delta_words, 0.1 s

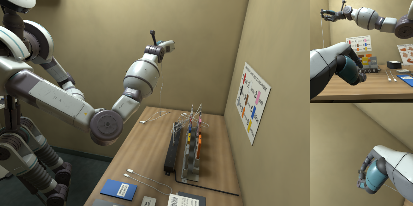R 42 146 1149, -31 0 95, 95 1 31, 2, tips 24 42 133, 27 73 136, 9 56 79. L -267 584 874, 63 56 -54, -71 70 -10, 10, tips 21 -37 153, 23 -80 155, 9 -54 92. Base. Camera 718, 1 44 90, 100 -2 0

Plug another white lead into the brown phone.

R left 1 up 57 away 1 tipaway 0 close 2t501507497i501493496m500500500 L right 0t500500500i500500500m500500500
